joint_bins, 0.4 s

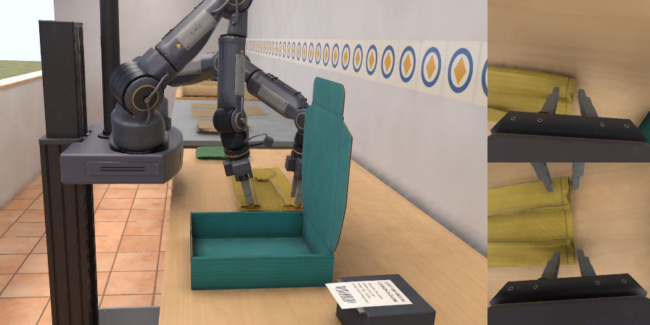R joints -26 53 -40 135 -44 -23 46, 359 -201 39, 26 8 -96, -1 -100 -9, 34. L joints -40 94 -1 33 -15 74 47, 495 -202 38, -9 9 -99, -1 -100 -9, 37. Torso joints 579. Base. Camera 178 -1449 458, 13 96 -25, 99 -12 3

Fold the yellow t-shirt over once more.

128 133 128 126 131 125 128 80 129 129 128 130 128 125 128 86 128 128 128 128
